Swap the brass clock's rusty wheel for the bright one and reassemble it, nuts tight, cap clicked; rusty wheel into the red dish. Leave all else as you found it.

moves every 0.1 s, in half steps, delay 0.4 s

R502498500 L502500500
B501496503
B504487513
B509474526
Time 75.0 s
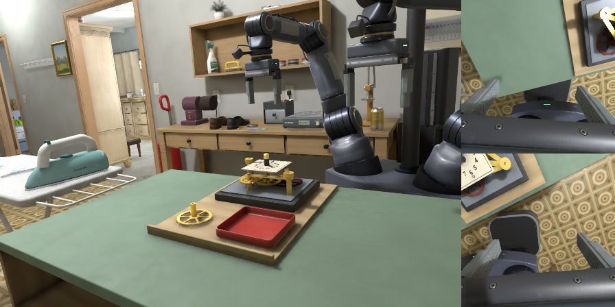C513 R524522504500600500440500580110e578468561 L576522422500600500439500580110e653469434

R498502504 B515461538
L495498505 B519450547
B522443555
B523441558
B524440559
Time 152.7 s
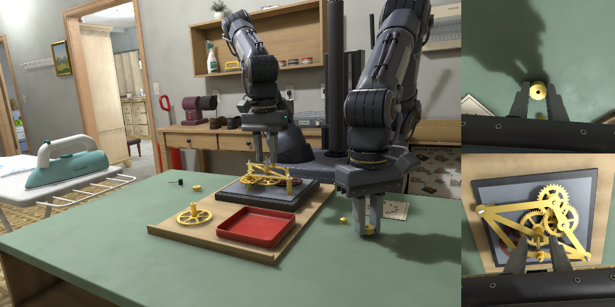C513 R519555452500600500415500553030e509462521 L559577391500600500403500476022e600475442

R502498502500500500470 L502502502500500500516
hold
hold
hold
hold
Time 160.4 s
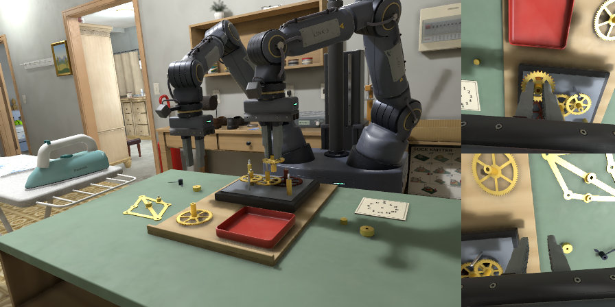C513 R475554452500600500416500553026e497467522 L521546421500600500415500553011e590470455

R571516509 L542554439
R548526506 L534562450
R524522505 L522560470
L512550485
R502500502 L504528497
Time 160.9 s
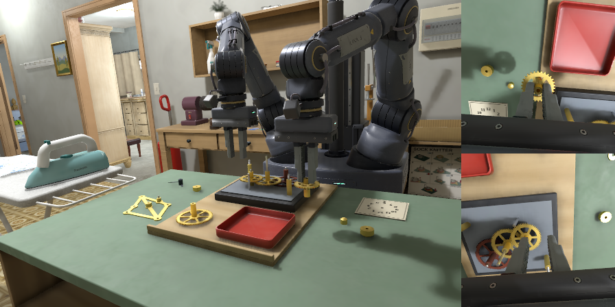C513 R502551454500600500415500553026e506461526 L535555401500600500415500553011e595474446

hold
hold
hold
hold
hold
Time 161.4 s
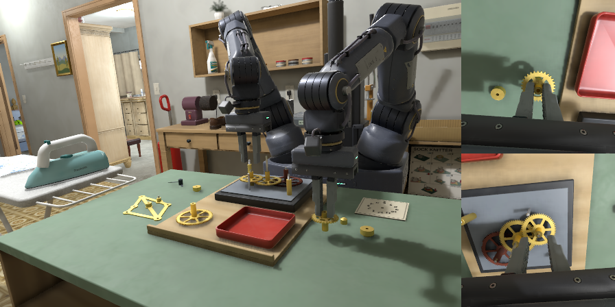C513 R508555454500600500416500553026e507461524 L540569393500600500415500553011e595480440

R498500502 L500498504
hold
R500500502
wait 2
R502510502 L500502500
R502524502 L500506500
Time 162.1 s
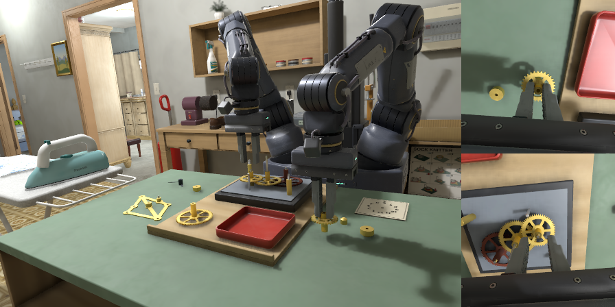C513 R508555454500600500415500553026e507461524 L540569393500600500415500553011e595480440

R500538502 L502510500
R500540502 L502510502
R502534502 L502508502
R502520502 L502506502
hold
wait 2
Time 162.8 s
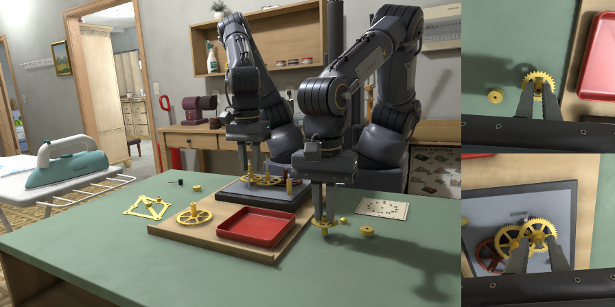C513 R508562454500600500415500553026e506463521 L539571393500600500415500553011e594480440

R502500502500500500474 L502500502500500500515
hold
hold
R500498500
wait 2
R502492502 L500496500
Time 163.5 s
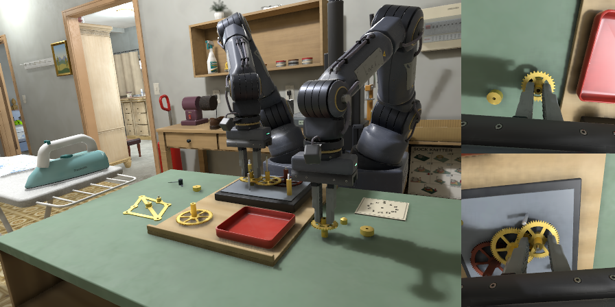C513 R508565454500600500416500553026e506463520 L540572393500600500415500553011e594480440

R502482502 L500492500
R502466502 L500486502
R502448500 L502478502
R500434500 L501466506
R502430502 L499450510
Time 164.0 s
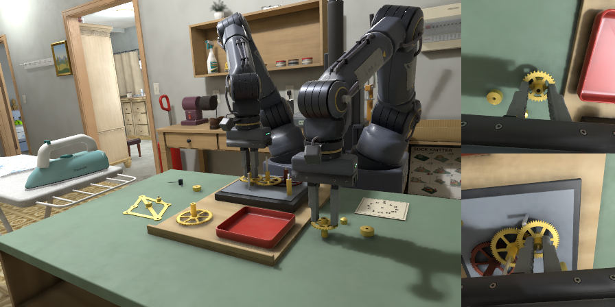C513 R508565454500600500416500554011e506463520 L540572393500600500415500553026e594481440

R495434511 L491438527
R483444528 L484430548
R464470552 L478434570
R447498574 L472448583
R435520587 L467462593
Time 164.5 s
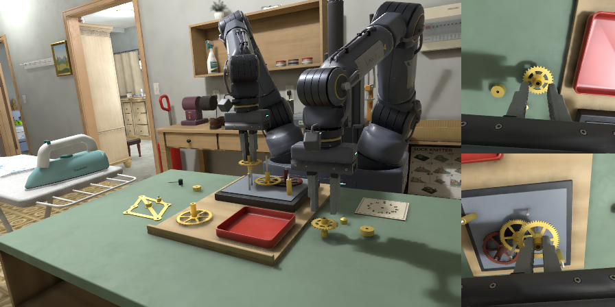C513 R508552454500600500415500553011e507461526 L539565394500600500415500553026e595478441

R433532591 L466472597
R437540587 L466476595
R439548587 L466478595
R444558578 L468478595
R454566565 L468482597
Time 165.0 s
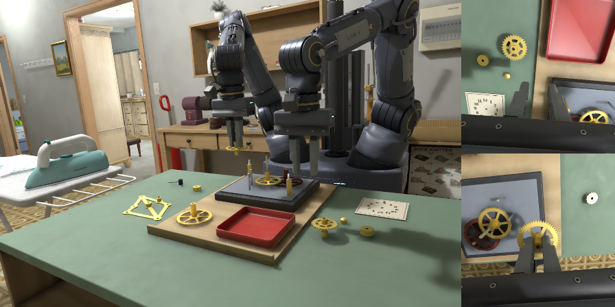C513 R498547468500600500416500554011e507458540 L533551411500600500415500553026e597469452

R468568547 L469486593
R483564526 L469494589
R495544511 L475506574
R500520504 L484522552
L495524528
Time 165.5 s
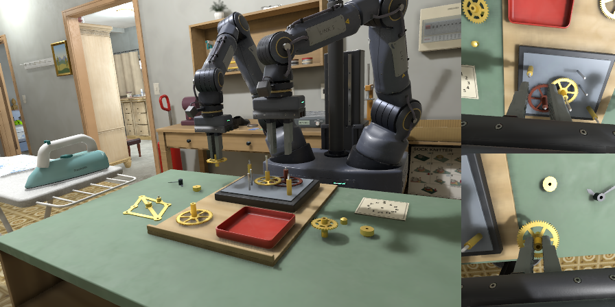C513 R483561488501600500415500553011e506458549 L525545435500600499415500553026e595464462

R504498500 L501514512
L502502504
hold
hold
hold
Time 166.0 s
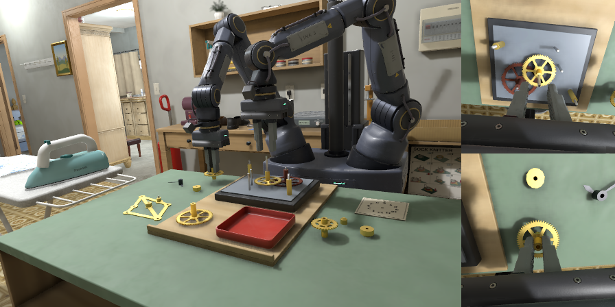C513 R480571492500600500415500553011e503459546 L519548451500600500415500553026e591463467

hold
L504500498
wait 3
R504500500 L502512500
R504502500 L502528500
R502506500 L502544500
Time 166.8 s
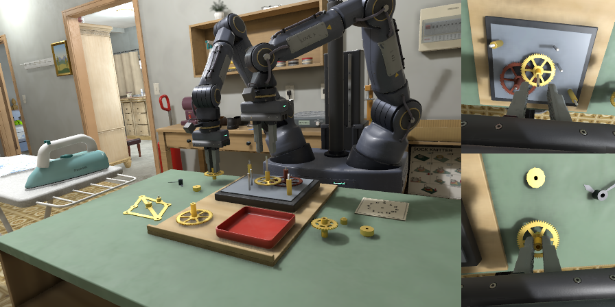C513 R481571492500600500416500553011e503459546 L519549452500600500415500553026e591463467

R502508500 L502552500
R502508500 L504554500
R502508500 L504550500e486514484
L502538500
R502502500 L502524500
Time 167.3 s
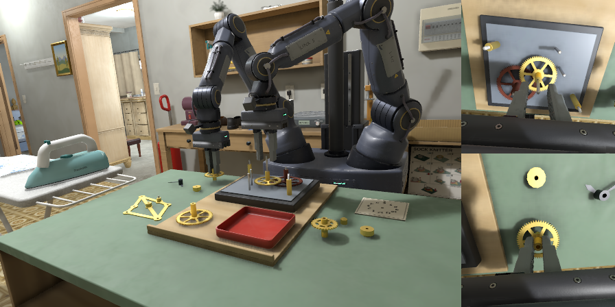C513 R481572492500600500415500553011e503459545 L519555452500600500415500553026e590465466

L502510502
hold
hold
R504498500500500500515 L502498500500500500474
hold
